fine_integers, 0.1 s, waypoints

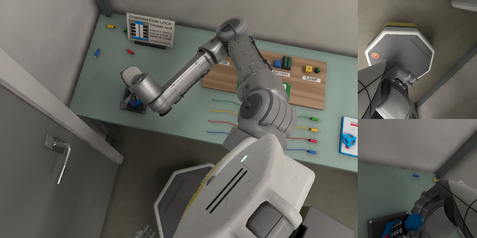R 524 -240 898, 0 0 -100, 90 -44 0, 30, tips 15 27 134, 25 73 135, 7 72 136, -11 47 60. L 216 181 728, -13 -99 2, 16 -1 99, 104, tips 9 10 133, 25 -112 135, 6 -113 135, -11 -113 131. Base. Camera 162 35 1920, 14 -25 -96, -85 -52 1
52412,-24001,89785,-26644,-16608,37,2964,1466,2679,13408,2536,7279,13519,686,7246,13553,-1061,4682,6028,21646,18122,72767,15594,256,-2269,10370,877,989,13310,2489,-11249,13484,649,-11258,13531,-1135,-11322,13129,0,0,0

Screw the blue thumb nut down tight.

52291,-23999,90205,-26319,-17052,-1587,3144,1466,2579,13408,2536,7479,13519,686,7346,13553,-1060,4689,6028,21631,18073,72791,15599,187,-2251,10370,877,987,13311,2493,-11248,13484,651,-11251,13532,-1136,-11321,13130,-60,-9,0
